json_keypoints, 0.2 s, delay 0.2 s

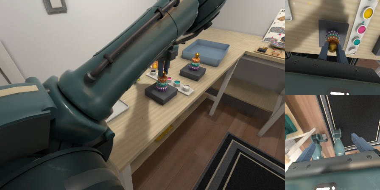R 329 -125 121, 0 0 -100, 0 -100 0, 110. L 533 405 133, 0 0 -100, 100 -7 0, 25. Base. Head 47 39. Camera 87 63 449, 53 57 -63, 73 -68 0
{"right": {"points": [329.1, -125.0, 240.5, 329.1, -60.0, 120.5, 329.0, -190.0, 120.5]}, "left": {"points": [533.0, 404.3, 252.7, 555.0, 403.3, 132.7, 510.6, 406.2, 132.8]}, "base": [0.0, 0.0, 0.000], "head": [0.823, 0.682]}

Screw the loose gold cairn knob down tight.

{"right": {"points": [329.2, -125.2, 240.4, 329.2, -60.1, 120.4, 329.1, -190.1, 120.3]}, "left": {"points": [533.8, 403.8, 252.7, 561.0, 411.6, 132.7, 506.1, 396.5, 132.7]}, "base": [-0.1, 0.2, 0.000], "head": [0.821, 0.681]}
